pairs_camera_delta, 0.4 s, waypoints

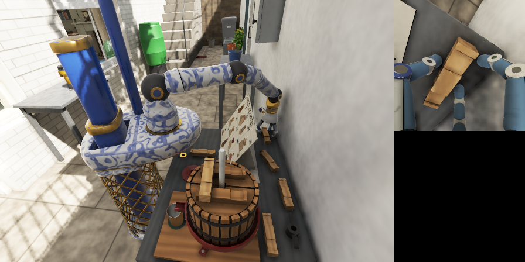R 436 10 1093, 8 81 58, 99 2 -16, 62, tips 0 -39 147, 34 20 146, -33 19 146. Base. Camera 701, -8 -81 -58

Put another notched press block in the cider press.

position x=+0 y=+0 z=+0 rotation rx=-0.4 ry=-0.2 rz=-0.5 grip=-24 thumb thumb_x=+0 thumb_y=+14 thumb_z=+0 index index_x=-11 index_y=-7 index_z=+0 middle middle_x=+11 middle_y=-7 middle_z=+0 | base forward=+0 left=+0 turn_left=+0.0
